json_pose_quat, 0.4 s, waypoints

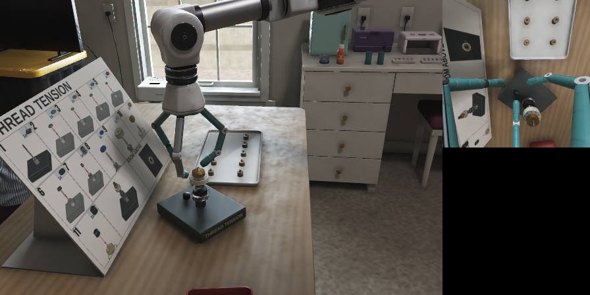R 613 -92 63, 0 0 -100, -94 33 0, 50, tips 0 -32 175, 28 16 177, -27 16 176. Base. Camera 300 582 494, 30 -84 -45, -95 -32 -3
{"arm": {"position": [0.613, -0.092, 0.063], "rotation": [0.000, -0.579, 0.815, -0.001], "gripper": 0.050, "thumb": [0.000, -0.032, 0.175], "index": [0.028, 0.016, 0.177], "middle": [-0.027, 0.016, 0.176]}, "base": [0.000, 0.000, 0.000]}

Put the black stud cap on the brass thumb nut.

{"arm": {"position": [0.611, -0.079, 0.062], "gripper": 0.027, "thumb": [0.000, -0.021, 0.168], "index": [0.017, 0.010, 0.168], "middle": [-0.017, 0.010, 0.168]}}
